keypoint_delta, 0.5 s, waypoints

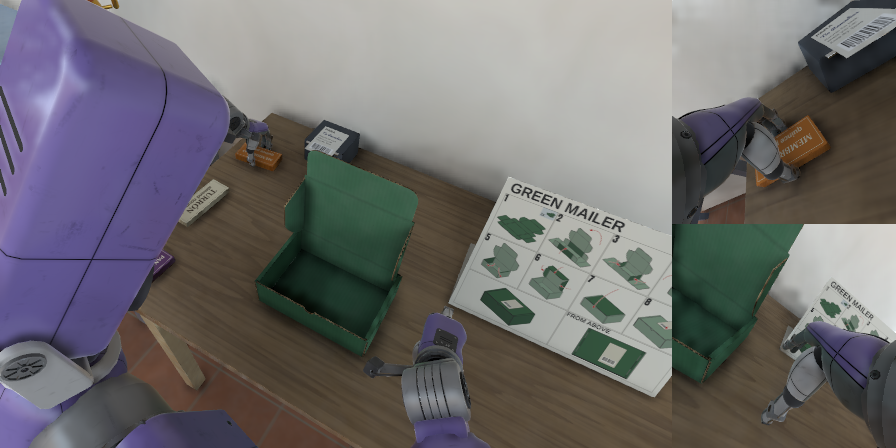R 199 672 281, 8 98 16, 44 -17 88, 96, tips 15 -12 123, 24 102 125, 6 106 125, -10 40 66. L -170 770 879, 0 100 0, -39 0 -92, 54, tips 15 -12 125, 24 -82 126, 6 -81 126, -10 -40 66. Base. Camera 788, 5 77 64, 100 -6 0

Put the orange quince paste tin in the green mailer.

R500500500t500500500i500503499m500501501r500500500 L500500500506501515493501484t503460488i498519496m500520494r500500496 B500500500
